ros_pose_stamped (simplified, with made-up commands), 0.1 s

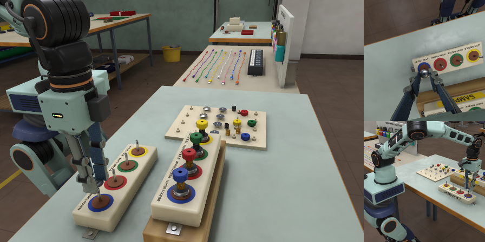R 386 -389 963, 0 0 -100, -1 100 0, 27. Base. Camera 661 -720 1277, -26 85 -46, 96 27 -3
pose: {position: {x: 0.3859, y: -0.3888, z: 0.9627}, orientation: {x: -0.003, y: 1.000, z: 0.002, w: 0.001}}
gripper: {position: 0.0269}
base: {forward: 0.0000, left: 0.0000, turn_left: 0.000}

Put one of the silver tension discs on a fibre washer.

pose: {position: {x: 0.3859, y: -0.3888, z: 0.9567}, orientation: {x: -0.003, y: 1.000, z: 0.000, w: 0.002}}
gripper: {position: 0.0226}
